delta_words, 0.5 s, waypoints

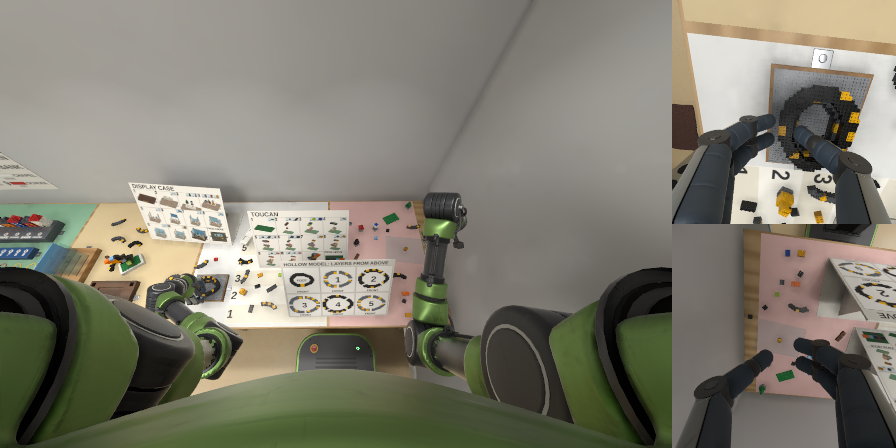R 342 694 350, 0 100 0, -98 0 -21, 23, tips 0 -21 146, 12 19 147, -12 19 147. L -574 975 236, 0 100 -2, -2 2 100, 20, tips 0 19 146, 12 -18 146, -12 -17 147. Base. Head 0 59. Camera 1029, 0 86 51, 100 0 0

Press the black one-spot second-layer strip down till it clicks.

R right 0 open 1t500500500i500500500m500500501 L up 6 away 5 tipaway 0 close 1t500500500i500500500m500500500 B500500500
